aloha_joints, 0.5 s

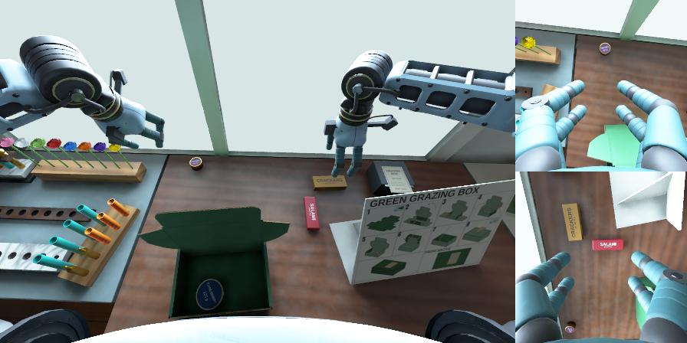R joints 104 47 -106 104 -85 88 58, 472 -213 289, -1 -11 -99, -100 4 0, 74, tips 19 -45 131, 19 45 131, -19 45 131, -19 -45 131. L joints 104 70 -94 123 -101 82 -33, 485 265 352, 39 2 -92, 6 -100 0, 40, tips 18 28 131, 19 -28 131, -19 -28 131, -19 28 131. Torso joints 814. Base. Head 0 54. Camera 131 -1 704, 58 0 -81, 0 -100 0
[1.810, 1.226, -1.649, 2.140, -1.755, 1.423, -0.578, 0.35, 0.018, 0.028, 0.131, 0.019, -0.028, 0.131, -0.019, -0.028, 0.131, -0.019, 0.028, 0.131, 1.821, 0.827, -1.849, 1.818, -1.487, 1.532, 1.007, 0.66, 0.019, -0.045, 0.131, 0.019, 0.045, 0.131, -0.019, 0.045, 0.131, -0.019, -0.045, 0.131, 0.814, 0.000, 0.000, 0.000, 0.001, 0.942]

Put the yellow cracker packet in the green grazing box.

[1.812, 1.231, -1.648, 2.147, -1.754, 1.424, -0.577, 0.36, 0.018, 0.028, 0.131, 0.019, -0.029, 0.131, -0.019, -0.028, 0.131, -0.019, 0.029, 0.131, 1.824, 0.830, -1.848, 1.826, -1.487, 1.533, 1.011, 0.66, 0.019, -0.044, 0.131, 0.019, 0.046, 0.131, -0.019, 0.045, 0.131, -0.019, -0.045, 0.131, 0.814, 0.026, -0.010, -0.002, 0.002, 0.942]
